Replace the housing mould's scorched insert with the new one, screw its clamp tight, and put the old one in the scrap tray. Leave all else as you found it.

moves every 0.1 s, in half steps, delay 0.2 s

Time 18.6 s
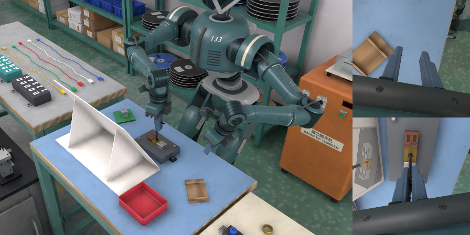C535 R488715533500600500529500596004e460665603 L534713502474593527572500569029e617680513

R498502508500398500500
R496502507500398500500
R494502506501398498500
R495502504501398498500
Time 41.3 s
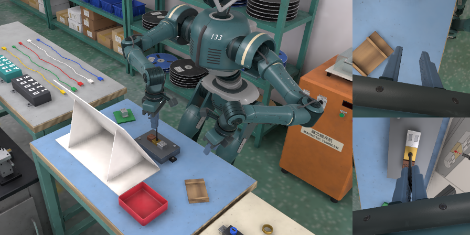C535 R484714535500600500462500407004e458666605 L534713502474593527572500569029e617679514

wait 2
R499502497500454500500
R499502493500408500500
R500502491500392500500
R502502492500392500500
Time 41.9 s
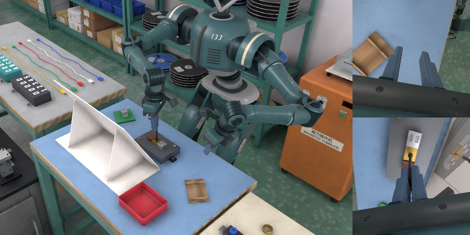C535 R484715534500600500485500401004e459666604 L534713502474593527572500569029e617679514

R504502493500392500500
R504502493500392500500
R506502494498392499500
R506502497498392499500
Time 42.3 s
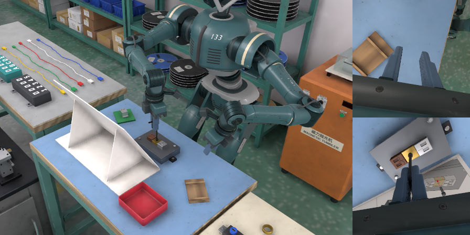C535 R485715532500600500562500421004e460664603 L534713502474593527572500569029e617679514

R508502498500392500500
R508502498501390498500
R507502499501390498500
R508502502498390499500
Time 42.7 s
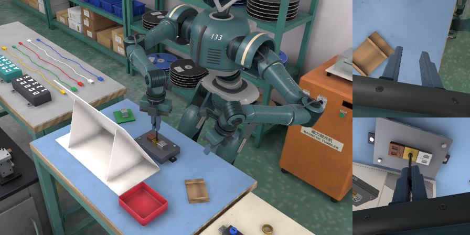C535 R486714532499600500600501491004e461663602 L534713502474593527572500569029e617679514

R507502504498392499500
R506502506501392498500
R504502505501392498500
R503502506501392498500
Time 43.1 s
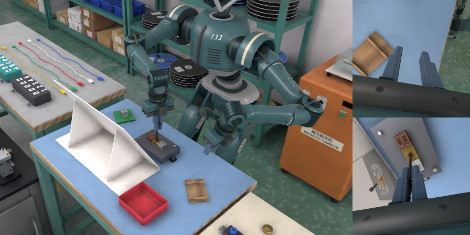C535 R488714532500600500574500567004e461663603 L534713502474593527572500569029e617679514

R502502508500390500500
R501502507500390500500
R498502508501392498500
R498502508501392498500
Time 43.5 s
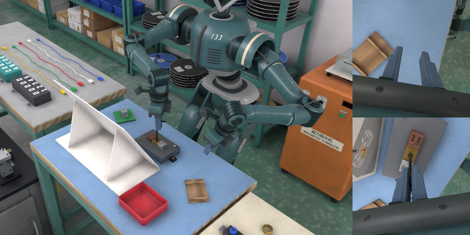C535 R488714534499600500502500600004e460662603 L534713502474593527572500569029e617679514

R496502507501392498500
R494502506500390500500
R494502503500390500500
R494502503500392500500
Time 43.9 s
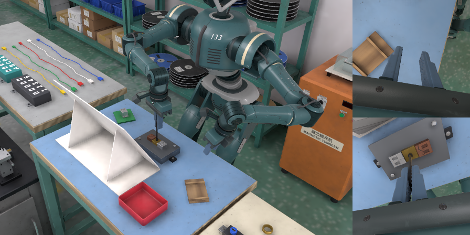C535 R488714535500600500428500570004e458662605 L534713502474593527572500569029e617679514

R492502502500392500500
R493502501500398500500
R496502500502438501500
R498502499502478501500
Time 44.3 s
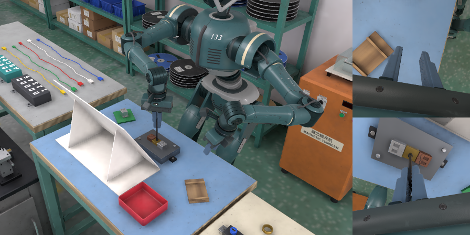C535 R486714536500600499400500495004e457662606 L534713502474593527572500569029e617679514

hold
R500502500500500500500
R500500500500502500500 L497500501500500500512
R500494500500510500500 L482502511
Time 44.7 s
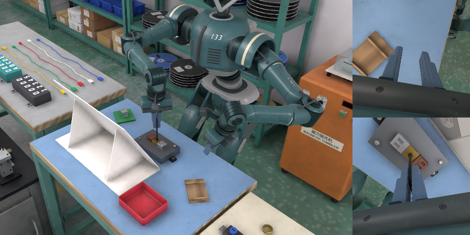C535 R486714536500600500403500477004e457662605 L534713502474593527572500569029e617679514

R500484500500518500500 L464502523498500499500
R499466502500514500500 L443502537
R495454509500508500500 L428504547499500497500
R479456537497516501500 L420506552
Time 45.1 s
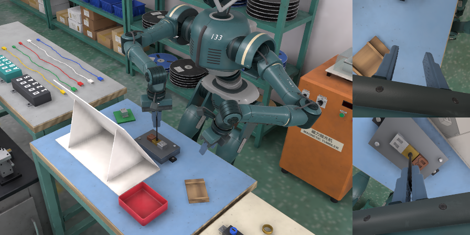C535 R486712536500600500401500485004e457660605 L529713505474593526572500569041e611682512

R462468568496530503500 L418506552498500499500
R452482585496536503500e431498574 L418504552
R448492592498538503500e433506582 L419504553498500499500e419518498
R449498595498540503500 L420504552
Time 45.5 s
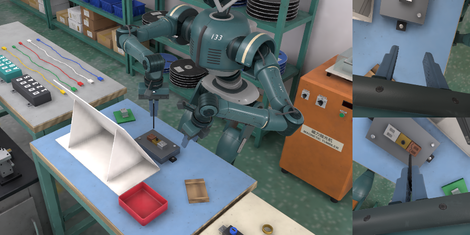C535 R480704546498600498400498500004e446656617 L511714517475593526572500569041e593688510

R449498595495540504500 L419504551
R449498595497540505500 L420512552498500499500
R449496595498540503500 L429514545
R448496597496540503500 L456526530
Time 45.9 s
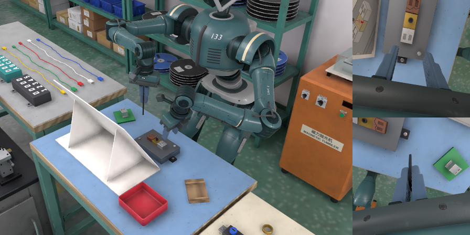C535 R469703567494600495405496529004e435657636 L494716528476594525572500569041e575690511

R449498595495540504500 L484538512
R449498595495540504500 L498528503
R449496595496540503500 L501510498
R448496597495540502500
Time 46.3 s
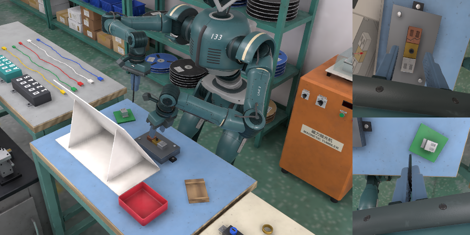C535 R458702587490599494418495556004e429658660 L486722534477594525572500569041e570693514

R450498593494540503500 L500500500
R450498593494540503500
R447496594492540502500
R447496594492538502500
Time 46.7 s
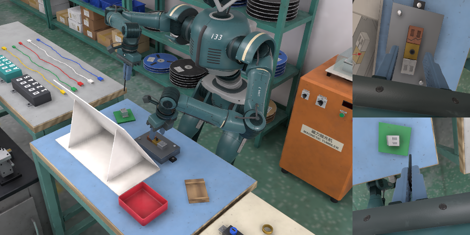C535 R447701608486599493438497579004e431659686 L486722534476594525572500569041e570693514

R450496593492538502500
R451496592492538502500
R450496593492540502500
R450496593492540502500
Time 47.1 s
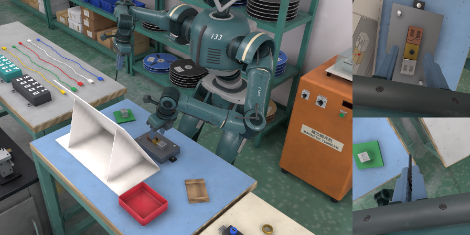C535 R436700629482598490464502593004e443660711 L486722534476594525572500569041e570693514

R451496587492536502500
R459496573495530502500e556506555
R471498555495522502500e540508534
R483498530497512501500
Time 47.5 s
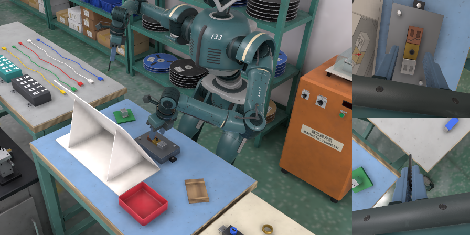C535 R426700649477597490491508599004e459660727 L486722534476594525572500569041e570693513

hold
hold
hold
L501518503500498500500
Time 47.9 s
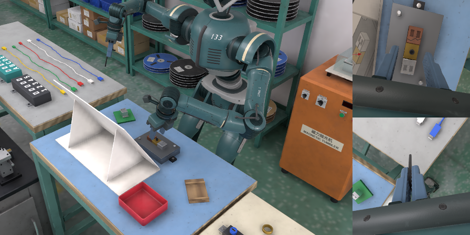C535 R423699654476597490499510599004e462661729 L486722534476594525572500569041e570693513

L499538506498496499500
L500544504
L499538502500498500500
L500522500
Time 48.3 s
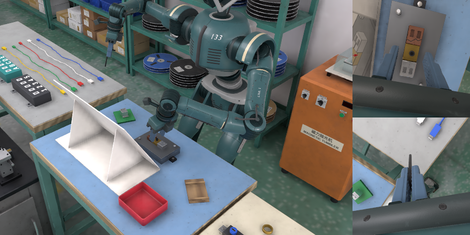C535 R423699654476597490499510599004e462661729 L486727535476594524571500570041e571696514

hold
hold
L500500500
L500500500500500500460
L500500500500500500460
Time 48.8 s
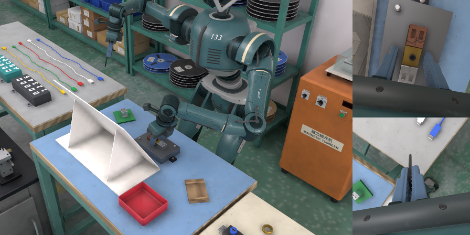C535 R423699654476597490499510599004e462661729 L486731535476594524571500571041e572697515

L500500500500500500462
hold
hold
hold
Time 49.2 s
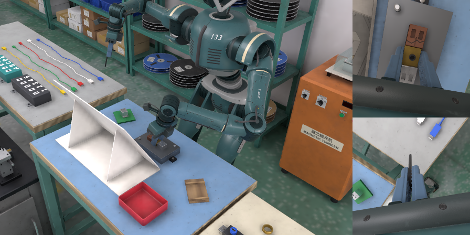C535 R423699654476597490499510599004e462661729 L486731535476594524571500571026e572697515

L500496500
L500478500
L503458504
L522454522
L543460542
L559482558
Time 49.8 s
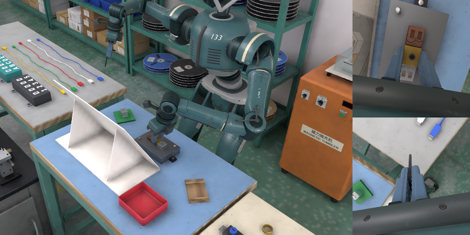C535 R423699654476597490499510599004e462661729 L486725536476594524570500571026e572695514

L563508563
L551542552
L534564533
L518562517
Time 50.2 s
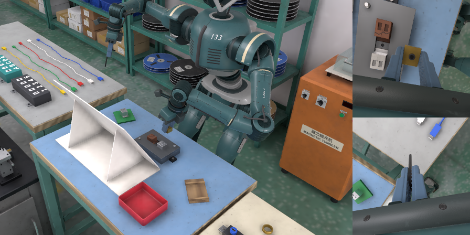C535 R423699654476597490499510599004e462661729 L499724548476594523570501571026e581697514

L504546505
L500532500
L500520500
L502510501
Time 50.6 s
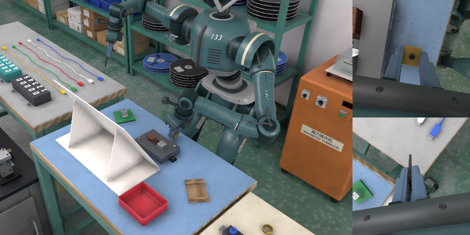C535 R423699654476597490499510599004e462661729 L502736551476594524571500571026e585701516

hold
hold
L500500500500500500516
hold
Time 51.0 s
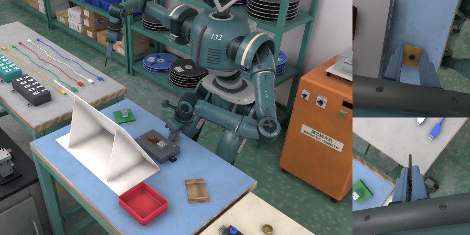C535 R423699654476597490499510599004e462661729 L502738551476594524571500571026e586701516

hold
hold
hold
hold
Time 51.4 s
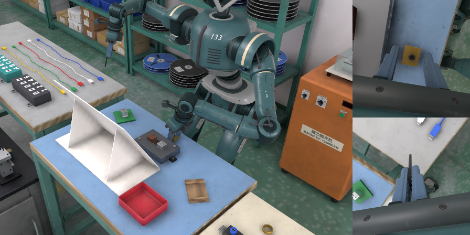C535 R423699654476597490499510599004e462661729 L502738551476594524571500571042e586701516

L498490499
L498472499
L495448497
L490430494
L469434485
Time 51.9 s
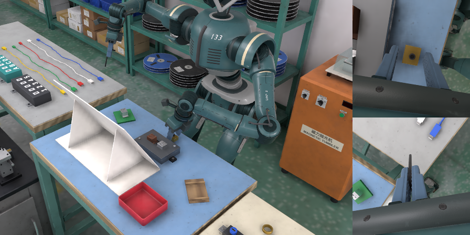C535 R423699654476597490499510599004e462661729 L502734551476594524570500571042e584699515

L444458473
L426482465
L420496459
L432516466
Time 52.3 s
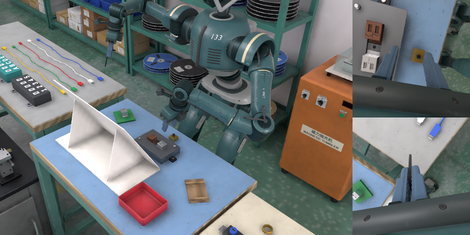C535 R423699654476597490499510599004e462661729 L493722546476594524571500571042e573695514

L457538478
L481546489
L496540495
L499524497
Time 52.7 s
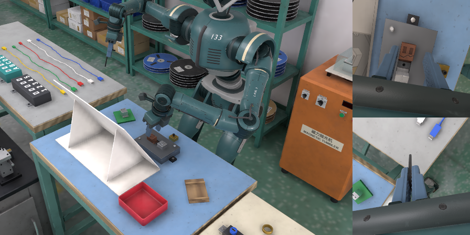C535 R423699654476597490499510599004e462661729 L481727540476594524571499571042e565696516

L500510500
hold
hold
hold
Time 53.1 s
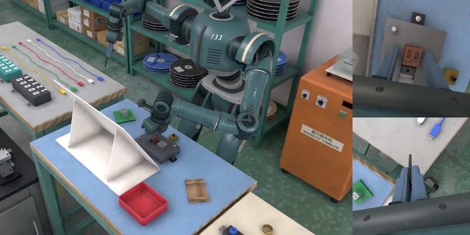C535 R423699654476597490499510599004e462661729 L480731540476594524571500571042e566697516

L500500500500500500460
L500500500500500500460
L500500500500500500460
hold
hold
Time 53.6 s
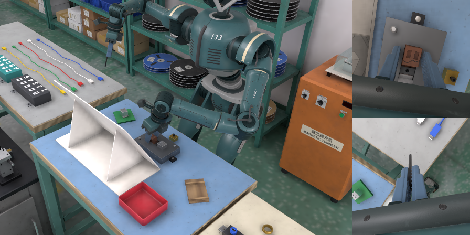C535 R423699654476597490499510599004e462661729 L480731540476594524571500571027e566697516

hold
L498490499
L498468499e494494499
L509448489500494500500
L526440471498482499500
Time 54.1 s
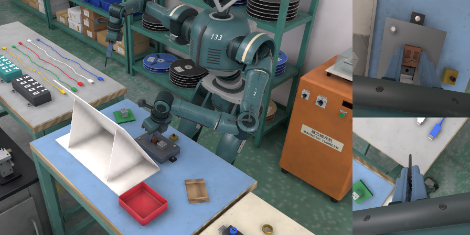C535 R423699654476597490499510599004e462661729 L480730540476594524571500571025e565696516

L545452452498470495500
L559474437497460494500
L566492427498456492500
L566500423498452492500
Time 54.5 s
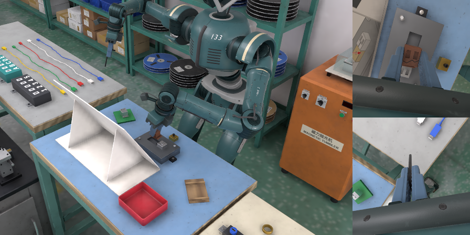C535 R423699654476597490499510599004e462661729 L487719532475595519558499582025e573692512

L560498417497452494500
L554498411496450495500
L541498406497450496500
L525500402497450496500
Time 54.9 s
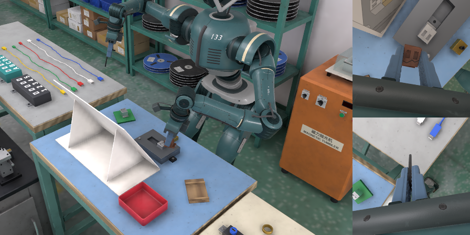C535 R423699654476597490499510599004e462661729 L501718515474596508525499597025e588689510

L511500398497450498500
L497500400495450502500
L480498401495450502500
L462498405495450504500
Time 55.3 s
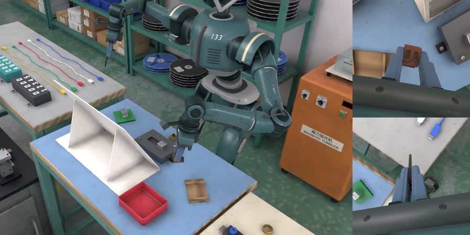C535 R423699654476597490499510599004e462661729 L505719493475597497487500599025e589687509

L448500413494450506500
L436500423494452506500
L427498429494454506500
L424498435493454508500
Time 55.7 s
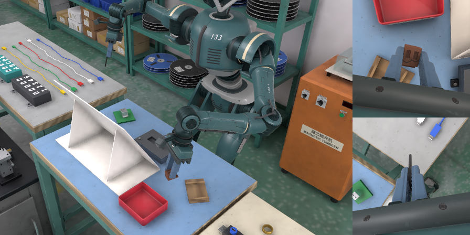C535 R423699654476597490499510599004e462661729 L496719473476596485451501587025e574685509

L438506447494462506500
L460518469495476504500
L480520486496490503500
L491512495
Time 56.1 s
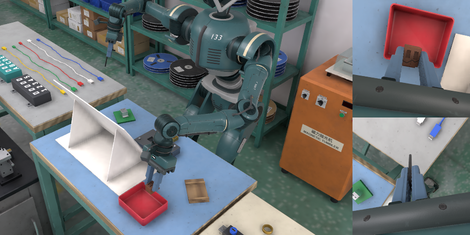C535 R423699654476597490499510599004e462661729 L482720460478594476427500568025e557680513

hold
L499498502500500500500
hold
L499498502
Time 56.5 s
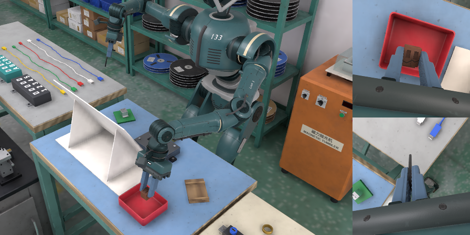C535 R423699654476597490499510599004e462661729 L481722459477594474425500566025e556681513

L499510502
L502530501
L502546501
L500548500
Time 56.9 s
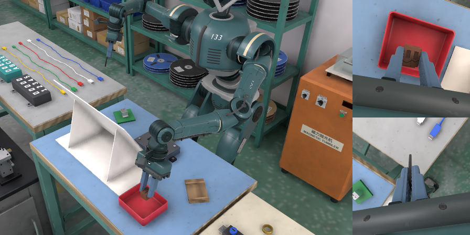C535 R423699654476597490499510599004e462661729 L481725459478594474425500566025e556682514

L500540500
L502526501
L502514501
hold
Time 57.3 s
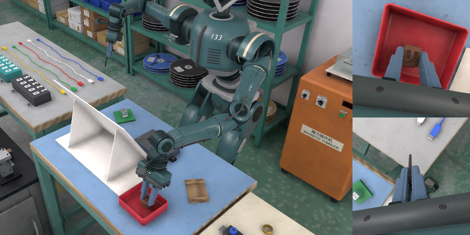C535 R423699654476597490499510599004e462661729 L481734459477594474425500566025e556685515

L500500500
hold
hold
L500500500500500500518
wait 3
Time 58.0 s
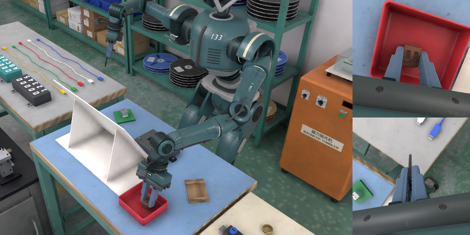C535 R423699654476597490499510599004e462661729 L481735459477594474425500566033e556686515

hold
hold
L500488500
L500464500
L506440506
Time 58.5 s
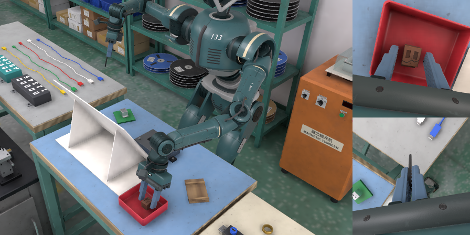C535 R423699654476597490499510599004e462661729 L481735459477594474425500566043e556685515

L518424517e528490486
L537434532500502500500
L560466552500504500500
L575492567501506498500
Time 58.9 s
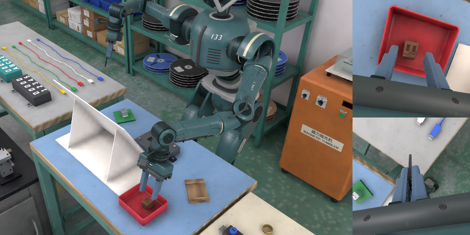C535 R423699654476597490499510599004e462660729 L484721462477594474425500566043e563683512

R500500500 L579500572503506499500
L573502578503506499500
L562502585503506499500
L547500595503508499500
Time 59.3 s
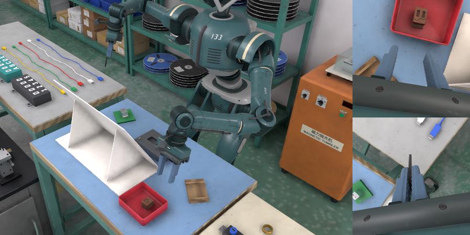C535 R423699654476597490499510599004e462660729 L500718476476594475428501569043e584688510

L530500602503508499500
L513498604501506498500
L498496606501506498500
L486496607503506499500
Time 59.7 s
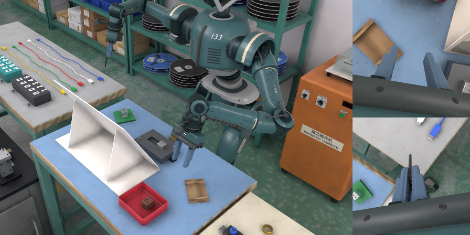C535 R423699654476597490499510599004e462660729 L509718496475594476432500573043e594690511

L475496605503506499500
L463496603502506501500e440500496
L454494598500506500500e430480490
L445494590501506498500e416474494
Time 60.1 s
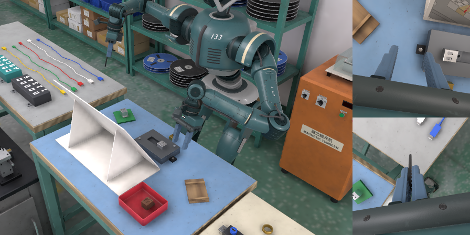C535 R423699654476597490499510599004e462661729 L506717519474594478435500576043e585692511

L436494586500506500500e406466500
L430496580502506501500e404468508
L426496578502506501500e404468515
L427496576500506500500e407470523
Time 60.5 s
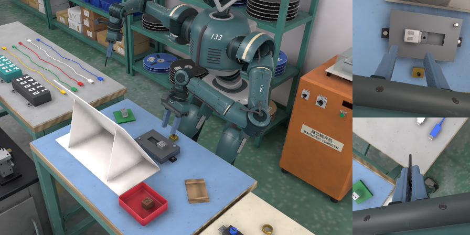C535 R423699654476597490499510599004e462661729 L493716539473594478438501579043e565686512

L427494576500508500500
L426494578
L427496576501506503500
L427494576499508502500
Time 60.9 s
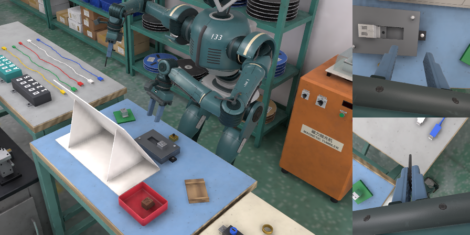C535 R423699654476597490499510599004e462661729 L478715556473594480442501582043e544681520

L427494576500506500500
L426496578502506501500
L427496576501506503500
L432506572499506502500
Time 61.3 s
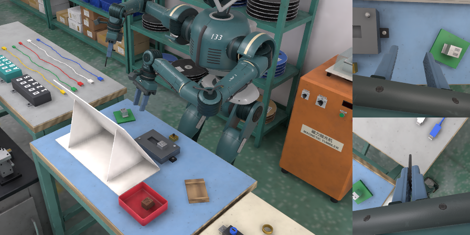C535 R423699654476597490499510599004e462661729 L462714573472594481446501584043e527679534

L439524564499506502500
L457542544
L482552520
L496542503
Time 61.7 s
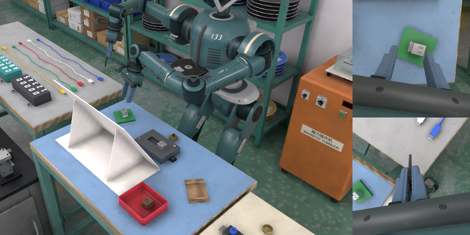C535 R423699654476597490499510599004e462661729 L448717588471594482449501586043e518678548

L501522498
hold
L500500500
hold
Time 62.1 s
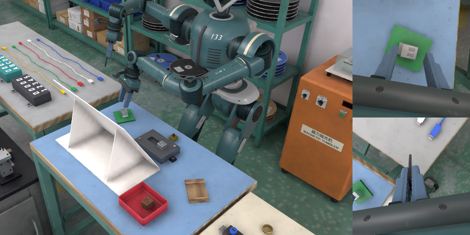C535 R423699654476597490499510599004e462661729 L447724589471594482449500586043e518681549

L498512499500504500500
L499532497500508500500
L502544497500508500500
L501546498
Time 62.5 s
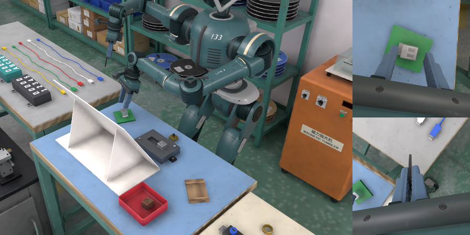C535 R423699654476597490499510599004e462661729 L447727589470594483452500587043e519682549

L500536500
hold
hold
hold
